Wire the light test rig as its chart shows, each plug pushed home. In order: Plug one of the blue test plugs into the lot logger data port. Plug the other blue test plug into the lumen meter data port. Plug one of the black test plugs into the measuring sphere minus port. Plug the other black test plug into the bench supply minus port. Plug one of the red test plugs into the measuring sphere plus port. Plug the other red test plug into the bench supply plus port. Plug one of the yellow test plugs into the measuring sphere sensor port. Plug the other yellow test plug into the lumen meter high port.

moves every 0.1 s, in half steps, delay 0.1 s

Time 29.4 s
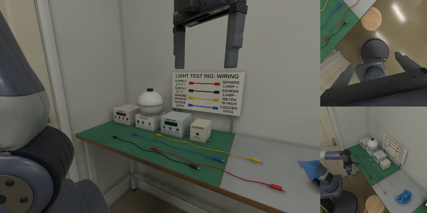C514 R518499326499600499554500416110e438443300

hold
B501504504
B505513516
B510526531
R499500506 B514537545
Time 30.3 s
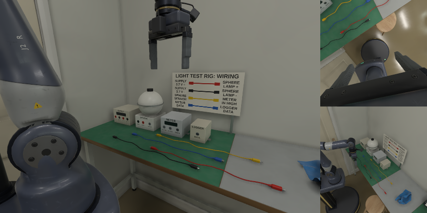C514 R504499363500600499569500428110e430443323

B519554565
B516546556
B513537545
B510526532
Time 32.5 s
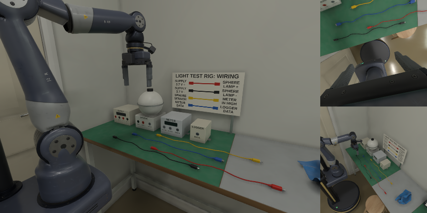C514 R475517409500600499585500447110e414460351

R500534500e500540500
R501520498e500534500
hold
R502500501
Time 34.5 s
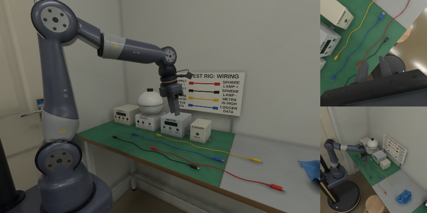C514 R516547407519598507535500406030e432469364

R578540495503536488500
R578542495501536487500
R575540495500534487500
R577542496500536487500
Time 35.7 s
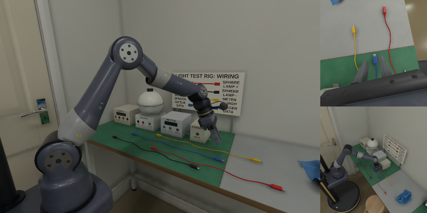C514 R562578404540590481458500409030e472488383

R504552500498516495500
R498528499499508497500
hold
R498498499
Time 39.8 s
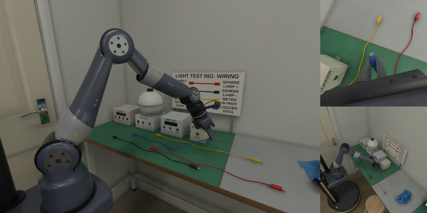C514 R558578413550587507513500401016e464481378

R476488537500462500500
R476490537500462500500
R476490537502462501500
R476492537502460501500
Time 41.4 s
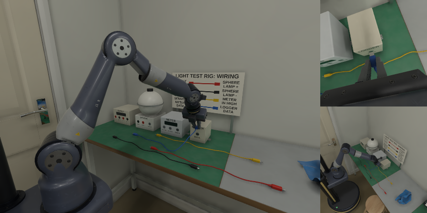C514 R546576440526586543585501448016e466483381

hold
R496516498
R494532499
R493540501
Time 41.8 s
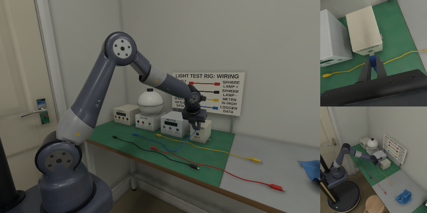C514 R546578440526587543585500448016e466483381

R491544500
R492542503
R495534506
R499522511
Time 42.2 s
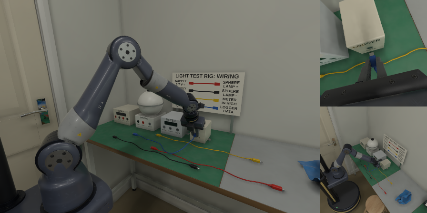C514 R544588440526587543585500448016e469486383

R505508513
R507502512
R508500511
R506498510
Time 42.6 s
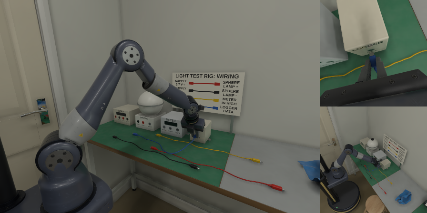C514 R546590443526587543585500448016e471488385

R505498509
R505498509
R507498512
R509498513501500498500
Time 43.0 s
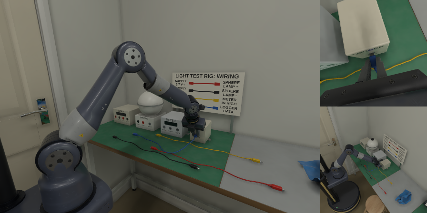C514 R547590445526587543585500448016e472489386

R508498515
R510498516
hold
R503498504
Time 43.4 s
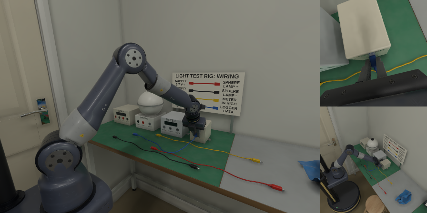C514 R548590446525587542585500448016e473490387

R500498500
R497498496
R496498494
hold
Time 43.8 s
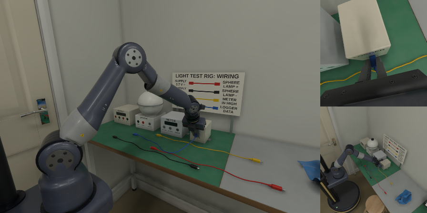C514 R547590446526586543585500448016e472489387

R496498494
hold
hold
R499498497500500500500
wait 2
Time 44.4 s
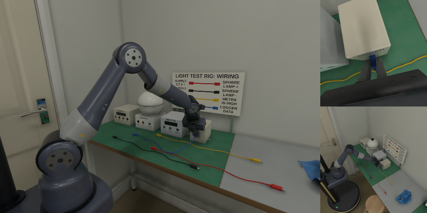C514 R547590446526586543585500448016e472489387

hold
R498498499
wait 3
R499498497500500500513
hold
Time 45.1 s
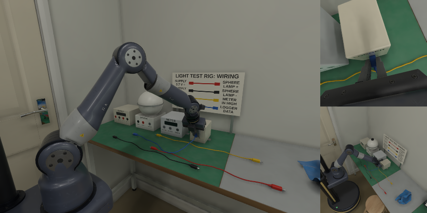C514 R547590446526586543585500448016e472489387

hold
hold
R497494496
R489478481
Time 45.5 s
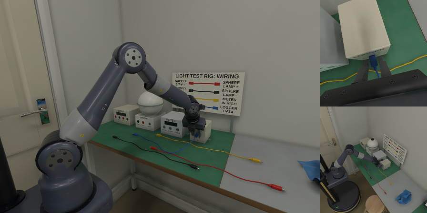C514 R547590446526586543585500448029e472489387

R475462468498496499500
R460452468498484499500
R447454477499470502500
R434470500499464502500
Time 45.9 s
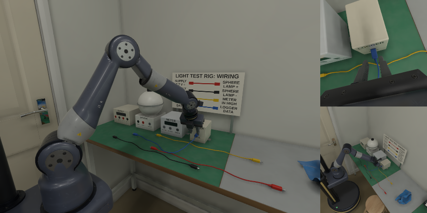C514 R542583441525586544588499452029e467484382

R426486521500464500500
R424496530500466500500
R421500531500464500500
R423500532500464500500
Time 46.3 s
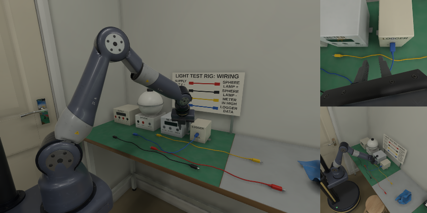C514 R529579443513587548597499474029e460480380

R423500532500464500500
R423500532499464502500
R423500532499464502500
R425500533500466500500
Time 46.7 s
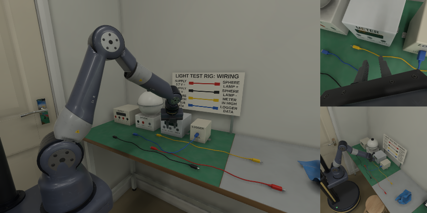C514 R510579451498587549600500505029e455478382

R426500531502466501500
R426500531502464501500
R423500532500464500500
R423500532500466500500
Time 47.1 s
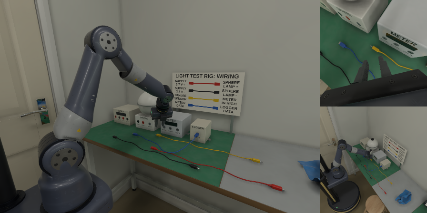C514 R493579459485587547595500532029e452478385

R426500531500466500500
R426500531500464500500
R426500531499466502500
R424502530499466502500
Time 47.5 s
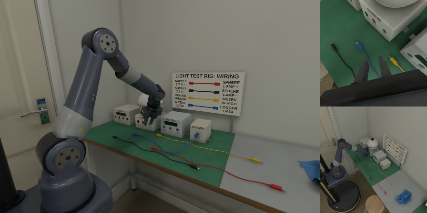C514 R477579466473587541583499556029e448478390

R426508530502464501500
R432522528502464501500
R447538524500468500500
R469544514500474500500
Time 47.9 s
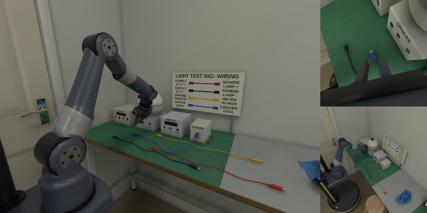C514 R462581472464587534567500574029e446480397

R489540504500482500500
R498524499
hold
hold
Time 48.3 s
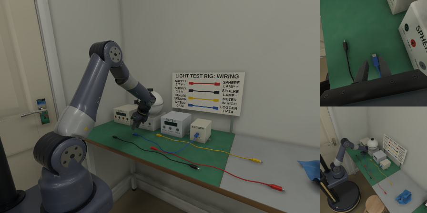C514 R456590475458587526554500584029e448485403

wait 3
R502498496
hold
hold
R501502498
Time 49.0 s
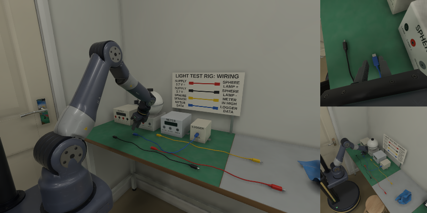C514 R457590475459587527554500584029e448485403

R500516500502500501500
R500530500
R498536499
R498534499
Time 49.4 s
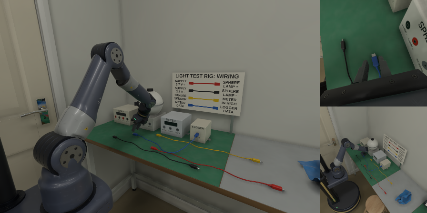C514 R457594475458587527554500584029e449486405

R500528500
R500516500
R501506498
hold
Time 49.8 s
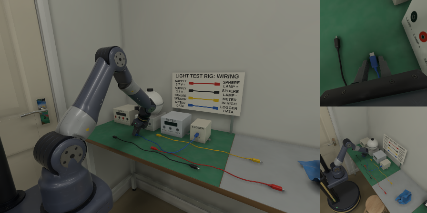C514 R457600475458587527554500584029e451489408

hold
R499498497500500500471
hold
hold
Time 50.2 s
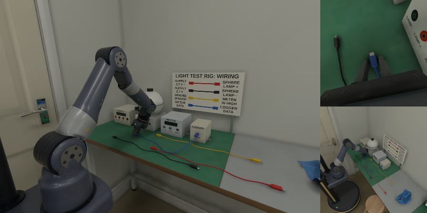C514 R457600475458587527554500584027e451489408

hold
hold
hold
R500496500
R500474500502506501500
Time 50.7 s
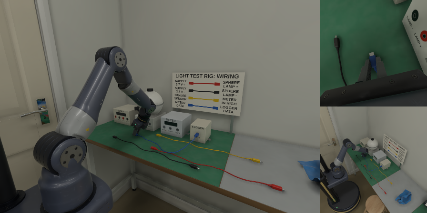C514 R456600475458587527554500584016e451489408

R501450498502512501500
R500434496500522500500
R503430495499532502500
R511430490499536502500
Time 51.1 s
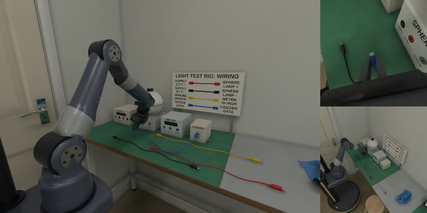C514 R457589475462586533564500577016e448484402

R526436483500538500500
R536448475500536500500
R545456470500536500500
R552462469500536500500
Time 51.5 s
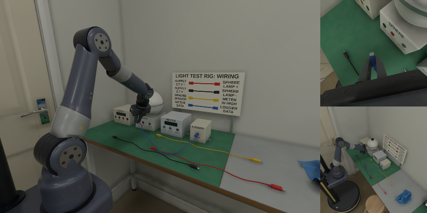C514 R463577471472586542583500555016e442476390

R554466470500536500500
R558470470500538500500
R558474470500538500500
R561480469500536500500
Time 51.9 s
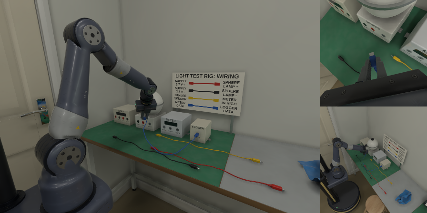C514 R474570466483586548594500533016e440473382

R565484471498536499500
R566492472498538499500
R567498476500538500500
R567504476500538500500
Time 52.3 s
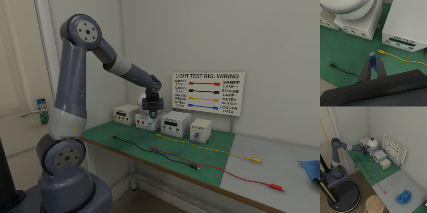C514 R487567459497587550600500505016e439472377

R568508477500538500500
R567514479501538498500
R566520482501536498500
R563522488500536500500
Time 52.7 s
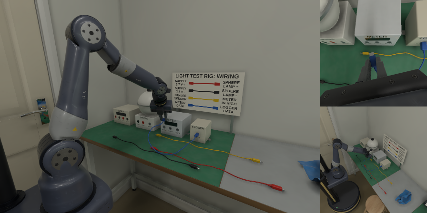C514 R502569454512586549597500476016e443473378

R562524494500536500500
R549520508498530499500
R536514517498522499500
R518506513
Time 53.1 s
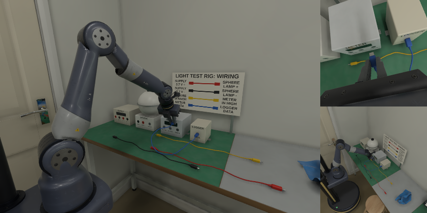C514 R516574455525587543587500450016e449475382

R505500504
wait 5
R499500497
hold
hold
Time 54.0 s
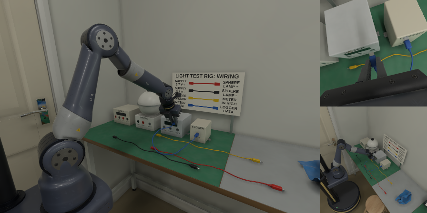C514 R518575456526587543586500449016e450477384

R500498500500502500500
hold
R498508499
R498524499502500501500
R499538502503500499500
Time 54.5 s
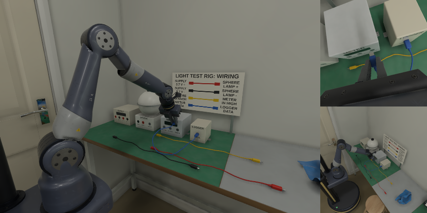C514 R518576456526587542585500448016e450477384

R499546502
R499546502
R502538505502502501500
R503528508
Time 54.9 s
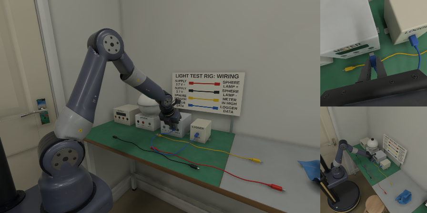C514 R518585456527586543585500448016e454479388

R506516511
R507504512
R507500512
R506500510
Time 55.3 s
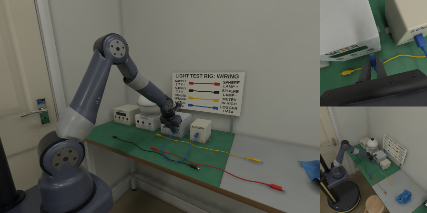C514 R519589459527586544585501447016e457482391

R506498510
R506498510
R507498512
R509498513
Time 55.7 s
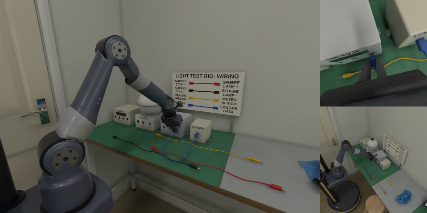C514 R520590461526586543585501447016e458483392

R510498516
R510498516
R509498513
R506500510
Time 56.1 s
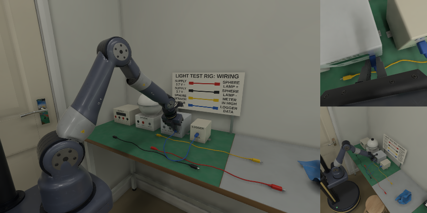C514 R521590462526587542585501447016e459484393

R503500504
R500500500
R499498497
R497498496
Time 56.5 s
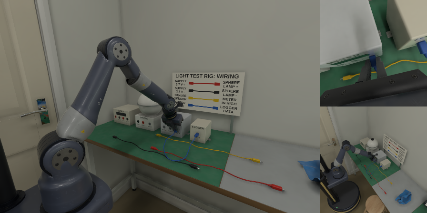C514 R521590462527586543585500447016e459484393

hold
R497498496
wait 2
R497498496500500500513
hold
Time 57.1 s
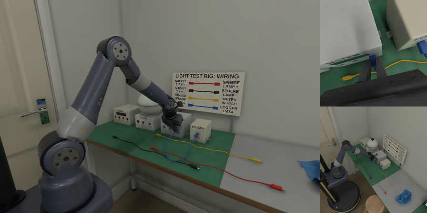C514 R521590462527586544585500447016e458483393

hold
hold
R496490489
R487472476
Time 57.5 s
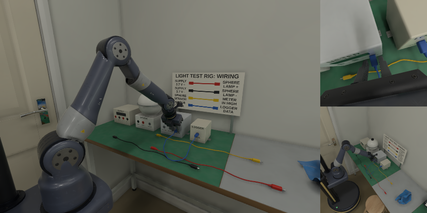C514 R521589462527586544585500447029e458483393

R483458466500508500500
R484458459500524500500
R488466455500534500500
R497476450500536500500
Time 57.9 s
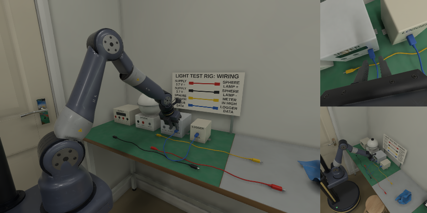C514 R518582455530586541580500440029e452478386

R507488443500536500497
R512498442499536502500
R514502442499538502500
R516502443498538499500
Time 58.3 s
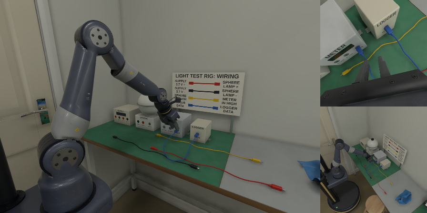C514 R518579445539586533564500423026e447475381

R516504443498536499500
R516504441500536500500
R516504441500536500500
R516502443500538500500
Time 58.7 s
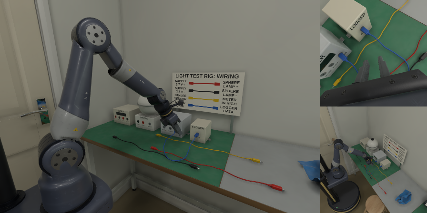C514 R522580431547586519537500407026e446474379

R516502443499538502500
R516504443499536502500
R516504441500536500500
R515504441500538500500
